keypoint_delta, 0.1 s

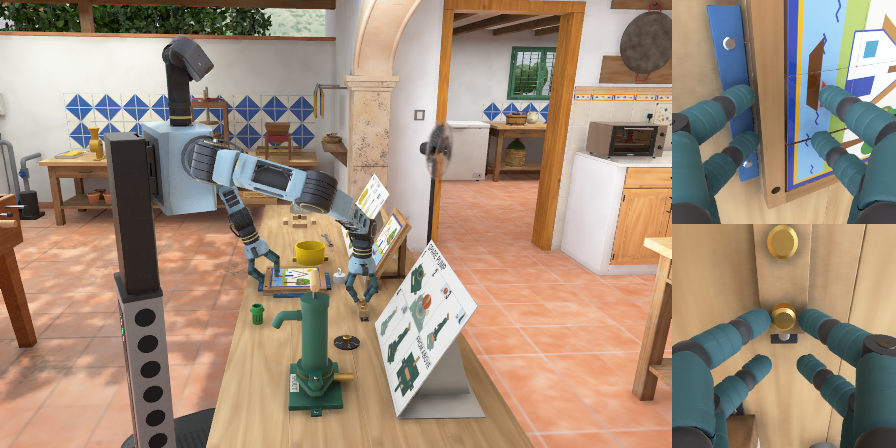R 88 667 1454, 0 100 0, -100 0 -7, 17, tips 19 -16 131, 19 17 131, -19 17 131, -19 -17 131. L -227 672 1629, 39 92 3, 92 -39 5, 41, tips 18 31 132, 19 -27 131, -19 -26 131, -19 28 131. Base. Camera 706, 0 29 96, 100 -1 0

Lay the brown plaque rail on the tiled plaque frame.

R500500500491501499510501501t500506500i500495500m500495500r500505500 L494491500536486501464516497t500512500i500472499m500472499r500514500 B500500500
